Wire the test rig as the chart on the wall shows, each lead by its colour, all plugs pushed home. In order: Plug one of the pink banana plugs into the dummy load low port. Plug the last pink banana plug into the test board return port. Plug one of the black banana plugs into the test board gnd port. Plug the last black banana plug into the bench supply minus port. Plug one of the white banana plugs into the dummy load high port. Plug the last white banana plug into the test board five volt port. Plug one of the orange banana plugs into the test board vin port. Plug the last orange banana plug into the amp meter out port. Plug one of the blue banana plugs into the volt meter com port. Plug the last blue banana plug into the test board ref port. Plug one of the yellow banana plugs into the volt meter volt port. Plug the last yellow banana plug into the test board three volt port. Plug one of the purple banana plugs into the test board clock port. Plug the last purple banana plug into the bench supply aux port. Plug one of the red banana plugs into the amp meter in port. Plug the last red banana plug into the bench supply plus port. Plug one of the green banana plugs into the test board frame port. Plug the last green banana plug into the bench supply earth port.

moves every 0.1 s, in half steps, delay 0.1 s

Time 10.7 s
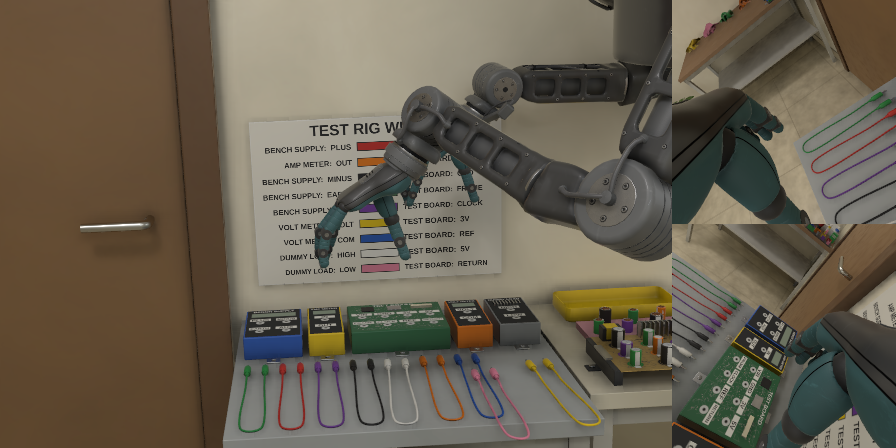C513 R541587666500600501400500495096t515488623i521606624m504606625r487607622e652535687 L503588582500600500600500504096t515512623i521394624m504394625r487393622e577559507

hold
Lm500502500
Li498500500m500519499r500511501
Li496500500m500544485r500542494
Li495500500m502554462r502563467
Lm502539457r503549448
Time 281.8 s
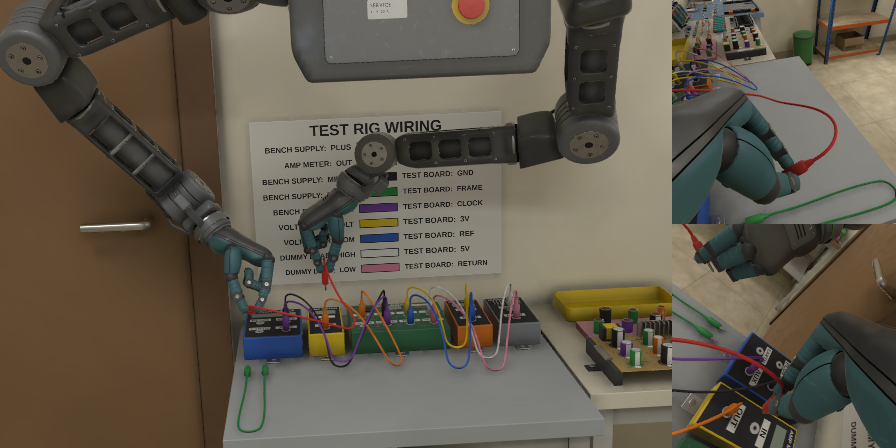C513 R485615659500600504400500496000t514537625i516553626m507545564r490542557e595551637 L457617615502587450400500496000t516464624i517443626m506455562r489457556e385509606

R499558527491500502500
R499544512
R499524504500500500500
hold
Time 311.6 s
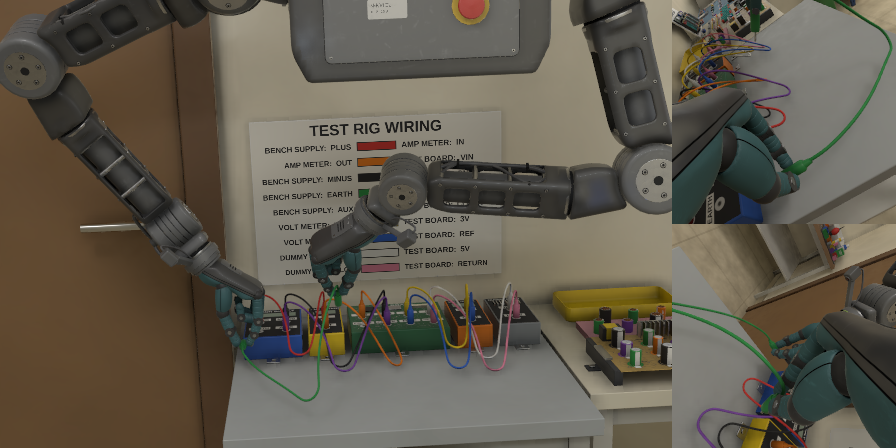C513 R495609614498591542400500497000t515537625i516554626m506544568r490542560e610564589 L452632624501600490400500498000t515464624i516442625m506456565r490459557e384511602

R515500603465502499500 L510442492473498499500
R508506605466502497500 L522448487473500499500
R506510607466502497500 L534458482473500499500
R503524600465502499500 L545472478474498497500
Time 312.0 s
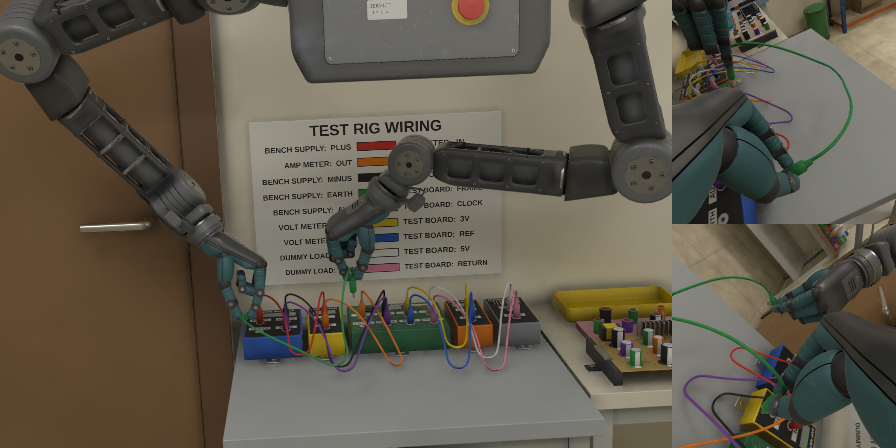C513 R498610635500598519400500498000t515536625i516554626m506544568r490542560e608562608 L455620622501596471400500497000t515464624i517443625m506455564r490458556e384508603

R502542587467502500500 L551484478476498498500
R506558557479500501500 L551494480478500498500
R511562528489500501500 L544500482480500499500
R521548505t501508498i501492498 L533502484484498500500e515516529
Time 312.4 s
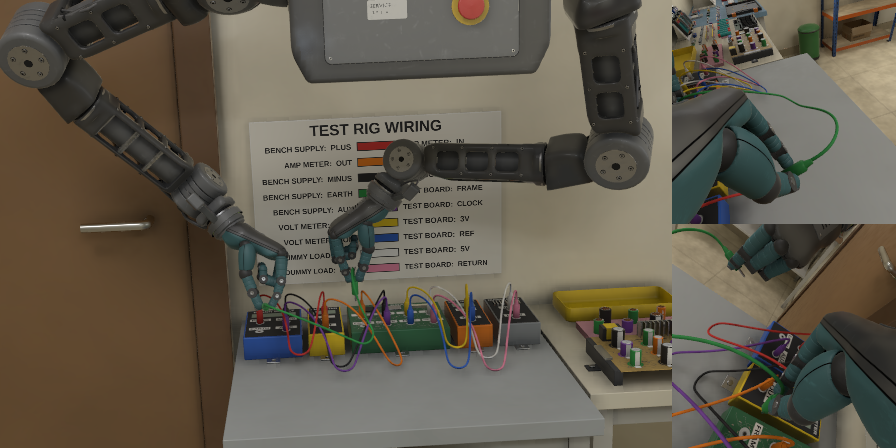C513 R499620650500600500400500498000t515536625i516554626m506544568r490542560e604560618 L465617617502590456400501497000t515464624i517443625m506455564r490458556e387512609

R524522502t501506498i501493498 L521502489490498499500
R518506503t501507498r500500501 L511500499
Ri501493498
hold
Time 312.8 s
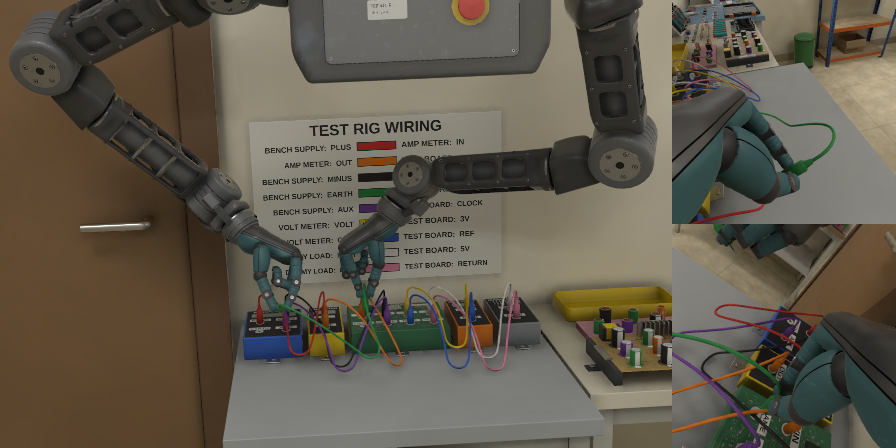C513 R503624651500600499400500498000t515535625i517552626m506544568r490542560e607559617 L469617615503587450400501496000t515464624i517443625m506455564r490458556e388514611

hold
L500500500
hold
hold
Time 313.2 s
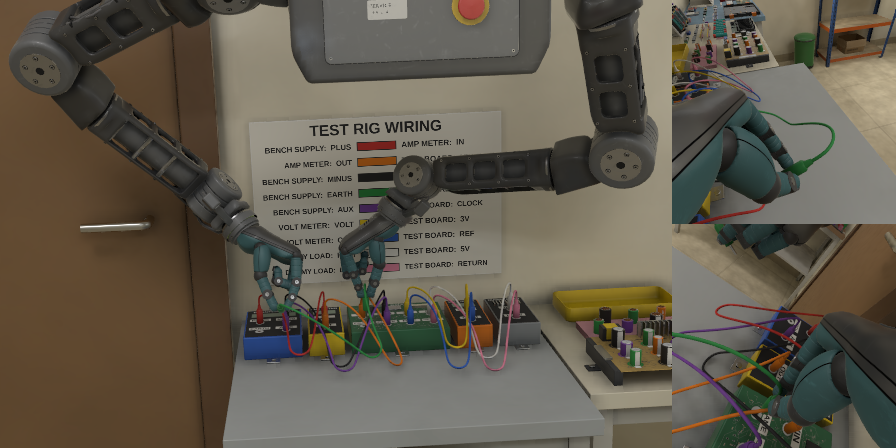C513 R503624651500600499400500498000t515535625i516552626m506544568r490542560e607559617 L469617615503587450400501496000t515464624i517443625m506455564r490458556e388514611

R498508500493500502500
R498516501489500503500
R495518505491500502500
R493516504
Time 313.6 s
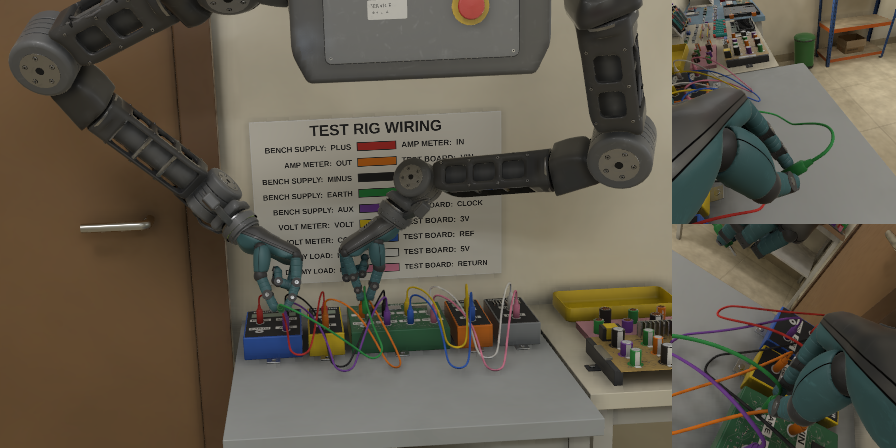C513 R502627651499600494400499498000t515535625i516552626m506544568r490542560e605560618 L469617615503587450400501496000t515464624i517443625m506455564r490458556e388514611

R495514505 Lt502490497m500500499r500499499
R497512503
hold
R498502500
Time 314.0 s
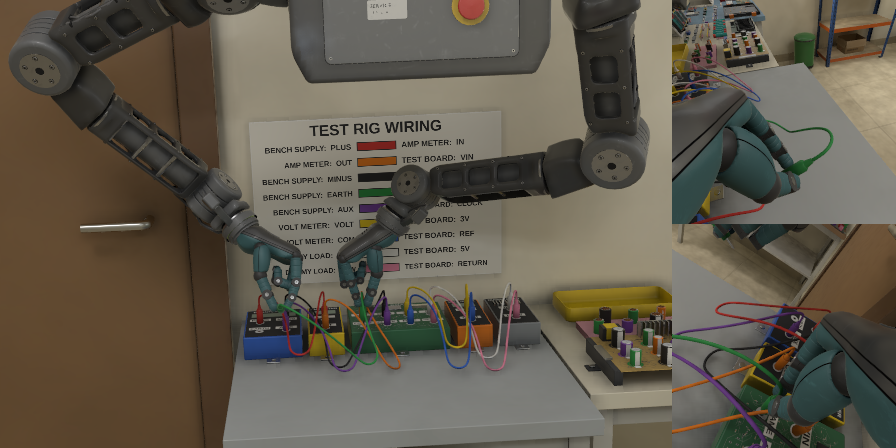C513 R502629652499600494400499498000t515535625i516552626m506544568r490542560e603560618 L469617615503587450400501496000t516464624i517443625m506455563r490457556e388513611

hold
hold
R504512499
R507522498
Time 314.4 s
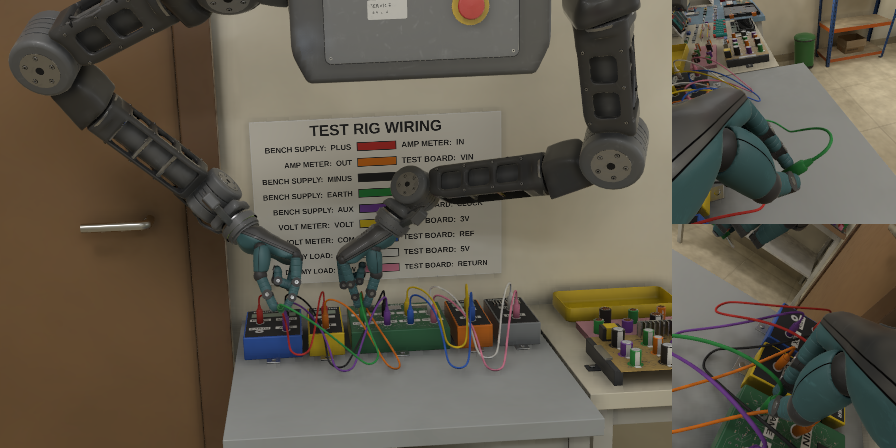C513 R502630652499600494400499498000t515536625i516552626m506544568r490542560e603560618 L469617615503587450400501496000t516464624i517443625m506455563r490457555e388514611

R509526498
R507526498
R507528496t501510498i501492498
R508526494t501511497i501492497m500500499r500500499
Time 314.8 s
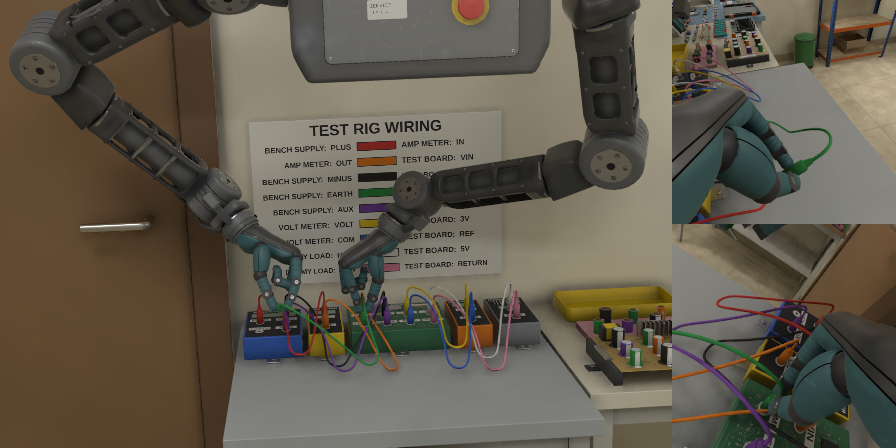C513 R502632652498600494400498498000t514536625i516552626m506544568r490542560e603560618 L469617615503587450400501496000t516464624i517443625m506455563r490457555e388513611

R508526492i501491497m500500498r500500498
R508526492
Ri502490497
Rr500501499
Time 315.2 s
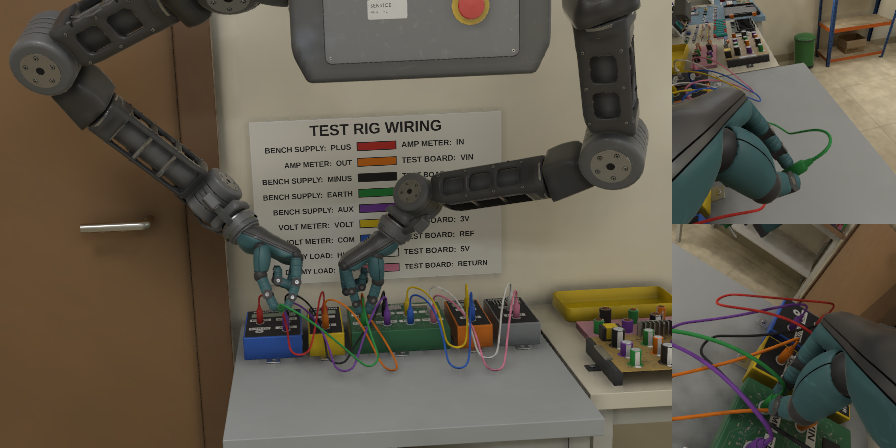C513 R502633652498600494400498499000t514536625i517552626m506544566r490542558e603560618 L469617615503587450400501496000t516464624i517443625m506455563r490457555e388514611

R508524492
R503514495t501507498i500496499m500500502r500500501
R499504496t501498499i499507500m500499505r500499505
R499500498t501492499i498516501m500499508r500498507
R498494500t501491499i499515499m500500506r500499506
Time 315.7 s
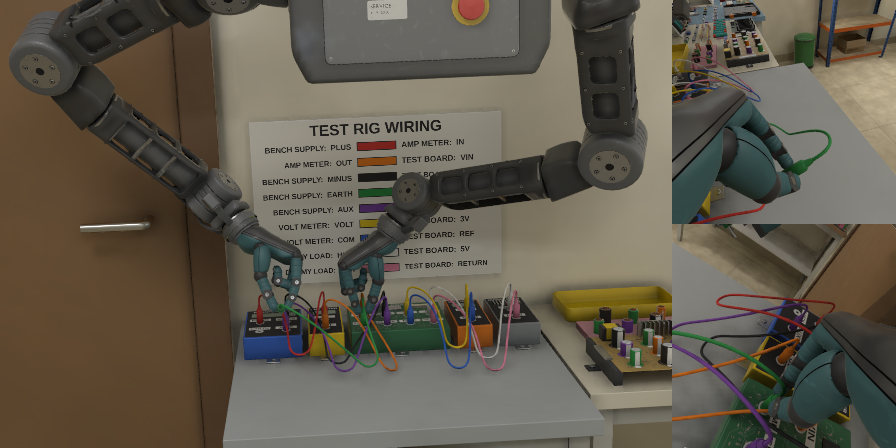C513 R502632652499600494400499498003t514533624i516559626m506543571r490541563e603560618 L469617615503587450400501496000t516464624i517443625m506455563r490457555e388514611

R498468501t501492500i499509499m500500502
R499440504502500500500m500500501
R496420491512500501500t500499500i499500500
R491416469523500500500t500501500
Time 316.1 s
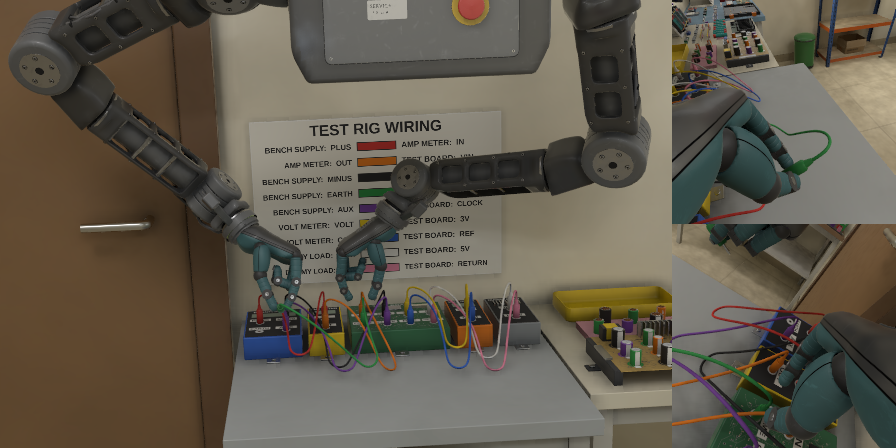C513 R501619651498600500400498498015t515526624i515567625m507543574r490541566e606559618 L469617615503587450400501496000t516464624i517443625m506455563r490457555e388513611

R485434436533498500500
R481456414537498499500
R478472401539500500500
R478480401539500500500
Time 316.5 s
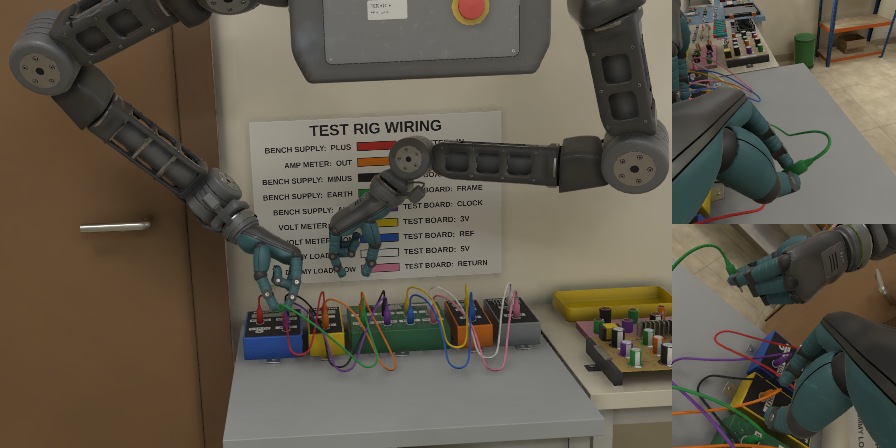C513 R498610637499597522400499498014t515527624i515567625m507543574r490541566e609562607 L469617615503587450400501496000t516464624i517443625m506455563r490457555e388513611

R480484402541498500500
R479484404541498500500
R478484401541500500500
R475486403541500500500
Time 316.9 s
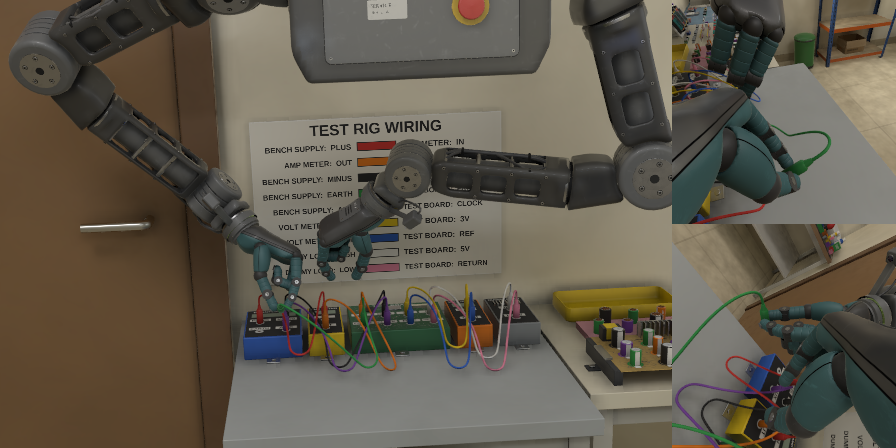C513 R493606617498587549400499497014t515527624i515567625m507543574r490541566e608564586 L469617615503587450400501496000t516464624i517443625m506455563r490457555e388513611

R468486407541498500500
R455488418541498500500
R433492439541498500500
R417500462541500500500
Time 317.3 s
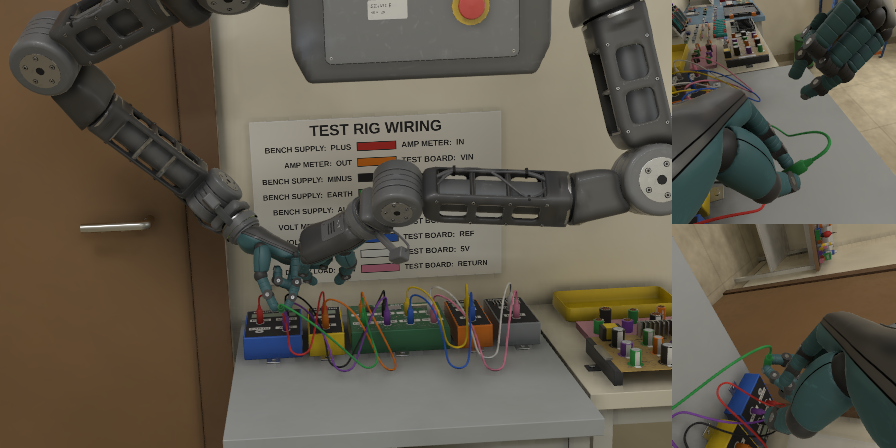C513 R484603601497569572400500496014t515527624i515567625m507543574r490541566e599564570 L469617615503587450400501496000t516464624i517443625m506455563r490457555e388514611

R417518485539500500500e414510496
R430536499535498501500
R461542508521498499500
R485536509
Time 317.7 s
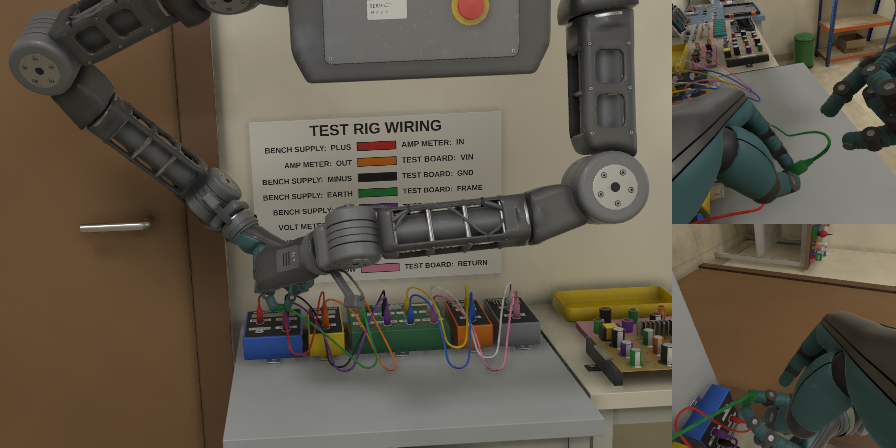C513 R470608600497551586400501496013t515527624i515567625m507543574r490541566e584566571 L469617615503587450400501496000t516464624i517443625m506455563r490457555e388513611

R499522506500500500500
hold
hold
hold
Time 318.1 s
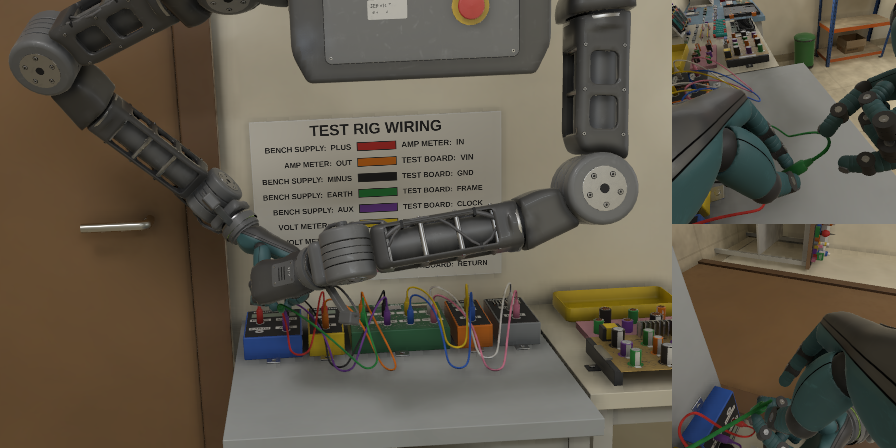C513 R469611600497550586400501496013t515527624i515567625m507543574r490541566e583566572 L469617615503587450400501496000t516464624i517443625m506455563r490457555e388513611

R500516525t500504500i501495500 Lt502491497
R498530547
R500524541t500504500i501494500
R500508515t499504500i500495500
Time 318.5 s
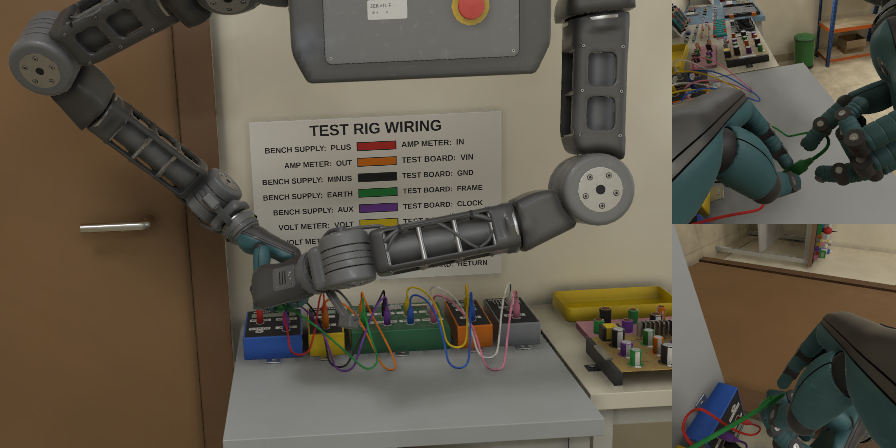C513 R469615607497550586400501496007t515531624i516562626m507543574r490541566e582567575 L469617615503587450400501496000t516464624i517443625m506455563r490457555e388513611

Ri500495500
Rt500504500i501495500
Rt500504500i500494500
Rt500504500i500494500
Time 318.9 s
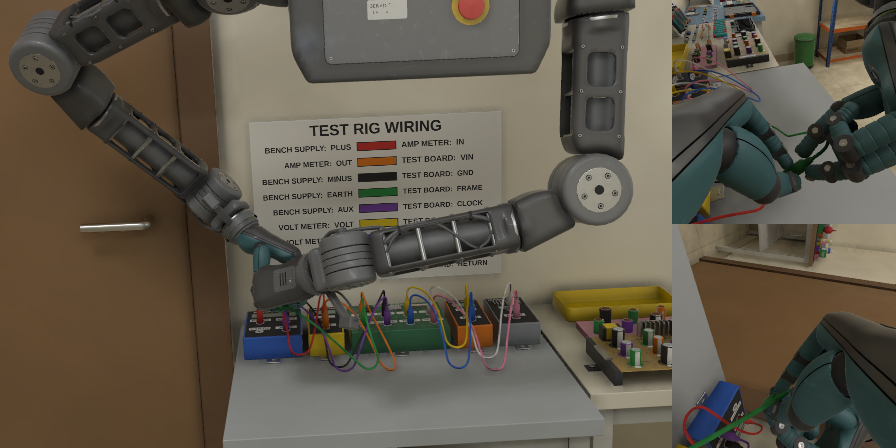C513 R469615607497551586400501496000t515535624i516556626m506543574r490541566e582567575 L469617615503587450400501496000t517464624i517443625m506455563r490457555e388513611

Rt500504500i500500499
Rt500502499i501494498
Rt501507498i502490497m500500498r500500498
Rt501508498i502488497m500500497r500500497
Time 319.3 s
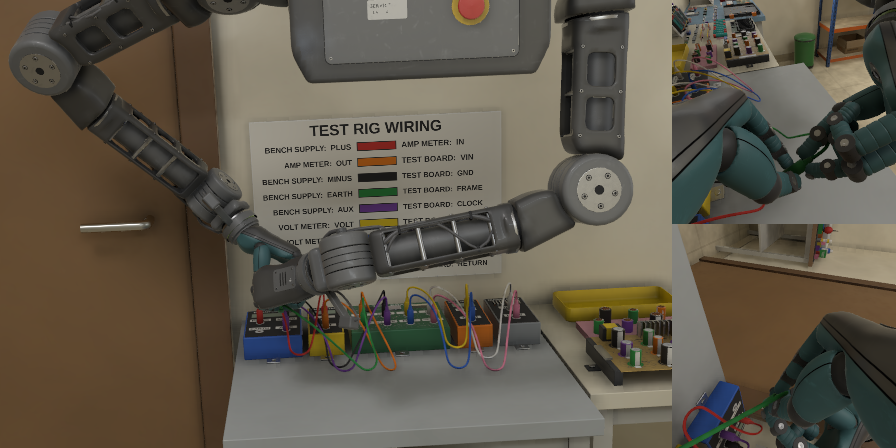C513 R469615607497551586400501496000t515536624i516555626m506543574r490541565e582567575 L469617615503587450400501496000t517464624i517443625m506455563r490457555e388514611

Rm500500497r500500497
Rm500500497r500500497
Rt501509497i502489496m500500497r500500497 Lt501493498i501508497
Rm500500497r500500497 Lt500498499i500503499
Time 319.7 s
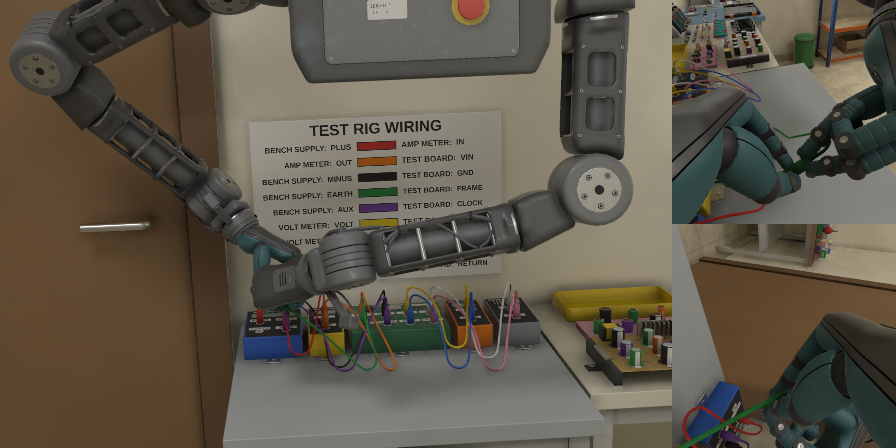C513 R469615607497551586400501496000t515537625i517554626m506543569r490541561e582567575 L469617615503587450400501496000t517464624i516442625m506455563r490457555e388514611

Lt500501500i500499500
Rm500500497r500501497 Lt500503500i500497500
Lt500504500i500497500
hold
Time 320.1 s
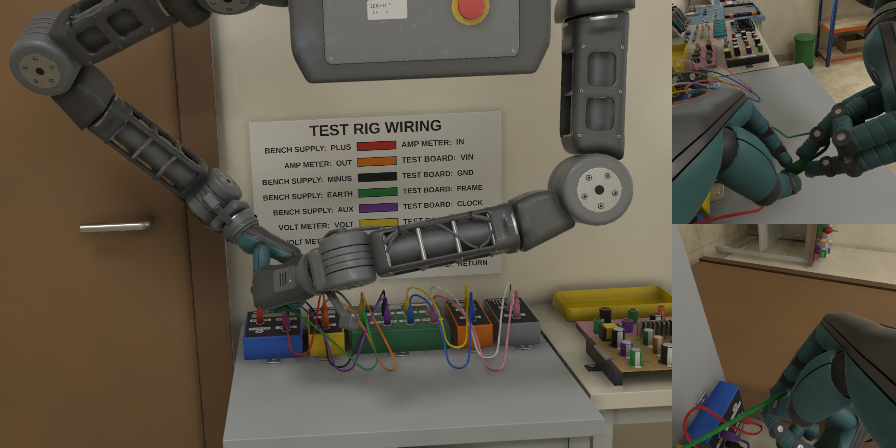C513 R469615607497551586400501496000t515537624i517553626m507544566r490542558e582567575 L469617615503587450400501496004t516467624i516439626m506455563r490457555e388514611

Rm500501498r500501499
hold
hold
L500498502
L499494504
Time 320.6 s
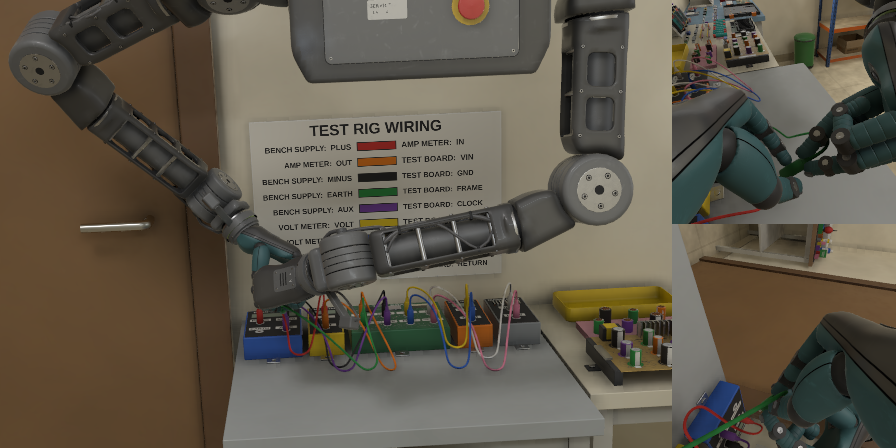C513 R469615607497551586400501496000t515537624i517553626m507545564r490543557e582567575 L469617615503587450400501496007t516468624i516438626m506455563r490457555e388513611

L499482510
L496470517m500500501r500500501
L471470515m500500502r500502505
L445478506t499500500i499500500m500501507r500501505
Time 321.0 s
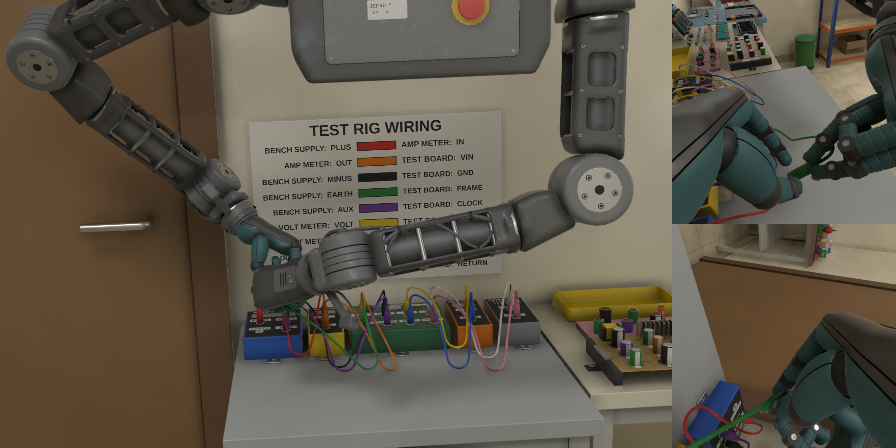C513 R469615607497551586400501496000t515537624i517553626m507545564r490543557e582567575 L467612618503587450400501496006t516468624i516438626m506455564r490457557e386510609

R498500501498500500500 L420496492502500500500m500501504r500501505
R496498509494500500500 L411510483506500501500m500501507r500501505
R488494530482500499500 L421514480506500501500m500500505r500501505
R478492552469500498500 L434512483506502501500m500500505r500501503
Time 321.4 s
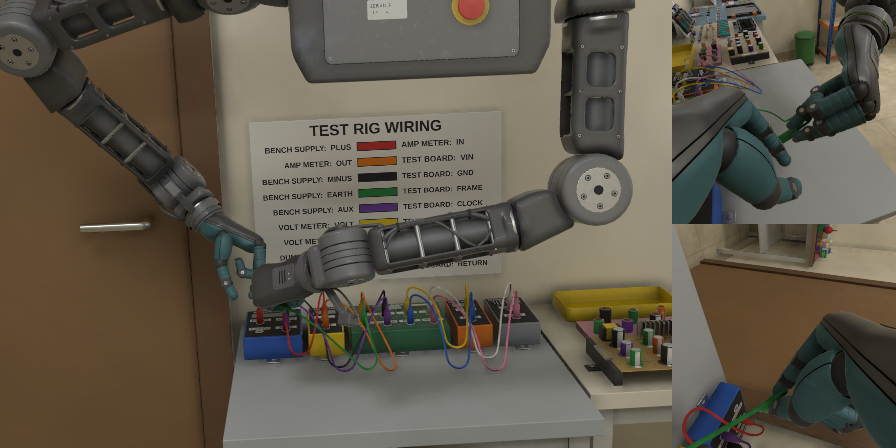C513 R468615609497556583400501496000t515537624i517553626m507545564r490543557e582567576 L450613615502588453400500495006t515468624i515438626m507457572r490459564e382504600

R473488563461500498500 L441510487506502501500
R473486565461500500500e475502541 L443510487506500501500
R474488561461500500500e471502555 L442512485506500501500r500500501
R473488563461500498500e468502562 L443512487504500501500
